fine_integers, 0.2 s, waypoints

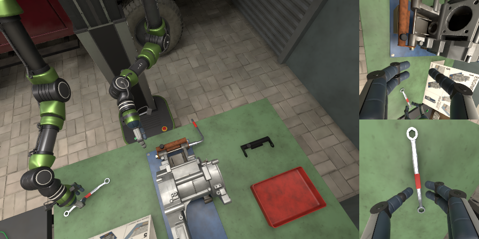R 600 -320 844, -5 -2 -100, -93 -36 5, 24, tips 0 -21 145, 12 20 147, -12 20 147. L 503 29 992, 57 4 -82, 82 5 57, 38, tips 0 28 145, 12 -27 146, -12 -27 146. Base. Camera 794 129 1682, -43 10 -90, 33 94 -5
59978,-32017,84424,25575,-17537,-464,2375,0,-2084,14529,1151,2001,14684,-1152,2000,14684,50344,2872,99203,18240,19352,6182,3767,0,2811,14536,1151,-2660,14643,-1151,-2673,14627,0,0,0

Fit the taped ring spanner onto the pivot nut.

59985,-32004,83130,25580,-17540,-470,2358,0,-2111,14536,1152,1979,14613,-1152,1979,14612,50342,2859,99205,18235,19348,6181,3792,0,2746,14530,1152,-2740,14665,-1151,-2752,14632,-3,-10,-3
